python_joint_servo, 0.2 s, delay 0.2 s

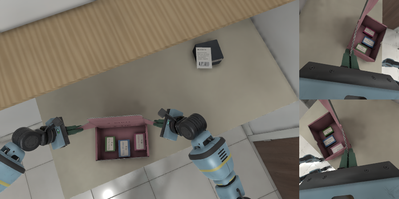R joints 91 30 -58 68 87 -74 -43, 655 -156 184, 19 53 -83, 95 -32 1, 2. L joints 115 37 -107 72 130 -46 -55, 647 169 172, 22 -61 -76, -94 -34 0, 2. Torso joints 437. Base. Camera 538 -114 1069, 24 -2 -97, -4 -100 1
right.servo_j([1.590, 0.521, -1.014, 1.179, 1.513, -1.299, -0.748])
right.gripper.move(0.002)
left.servo_j([1.998, 0.654, -1.876, 1.248, 2.261, -0.796, -0.956])
left.gripper.move(0.002)
torso.move(0.437)
base.move(0.000, 0.000, 0.000)

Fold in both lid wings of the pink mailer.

right.servo_j([1.529, 0.614, -1.047, 1.497, 1.256, -1.170, -0.146])
right.gripper.move(0.000)
left.servo_j([2.278, 0.626, -2.285, 1.581, 1.987, -0.364, -0.184])
left.gripper.move(0.000)
